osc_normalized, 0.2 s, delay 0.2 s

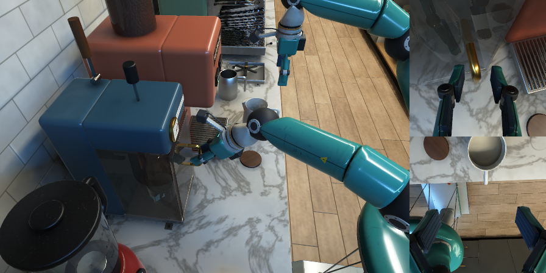R 486 -389 1166, 0 0 -100, 0 -100 0, 96. L 702 -127 1065, 67 -18 -72, -26 -97 0, 36. Camera 589 367 1639, 14 -69 -71, -99 -15 -4

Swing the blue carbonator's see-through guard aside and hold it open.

[0.000, 0.000, 0.000, 0.000, 0.000, 0.000, -1.00, -0.004, 0.002, -0.001, 0.000, 0.000, 0.000, 1.00]
